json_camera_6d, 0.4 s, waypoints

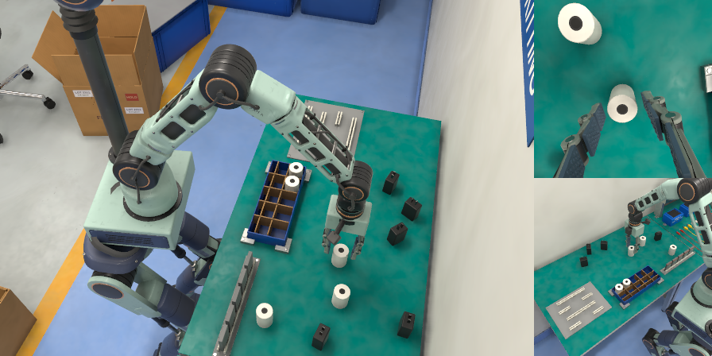R 189 180 1303, 1 62 79, -97 -20 16, 56. Base. Camera 2000, 0 -62 -79
{"arm": {"position": [0.189, 0.180, 1.303], "rotation": [-0.260, 0.761, -0.594, -0.966, -0.202, 0.164], "gripper": 0.056}, "base": [0.000, 0.000, 0.000]}

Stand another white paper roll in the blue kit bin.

{"arm": {"position": [0.190, 0.180, 1.303], "rotation": [-0.260, 0.761, -0.594, -0.966, -0.200, 0.165], "gripper": 0.016}, "base": [0.000, 0.000, 0.000]}
